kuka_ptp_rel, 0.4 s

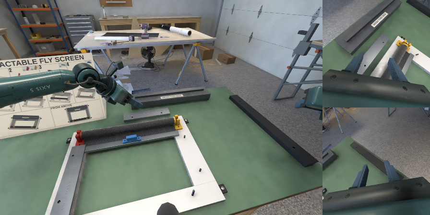R joints 33 85 -19 130 -129 83 64, 455 -420 201, 69 -32 -65, -42 -91 1, 44. L joints 93 48 -96 96 -87 43 -1, 580 133 120, 45 -51 -73, -75 -66 0, 67. Torso joints 368. Base. Head 2 38. Camera 116 3 449, 79 3 -61, 4 -100 0

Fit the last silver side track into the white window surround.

R: PTP_REL {A1 -0.02, A2 0.06, A3 0.01, A4 0.02, A5 0.02, A6 -0.04, A7 0.03}
L: PTP_REL {A1 -8.10, A2 -8.65, A3 6.78, A4 -18.81, A5 16.83, A6 6.56, A7 -33.56}
L: GRIP(67.0)
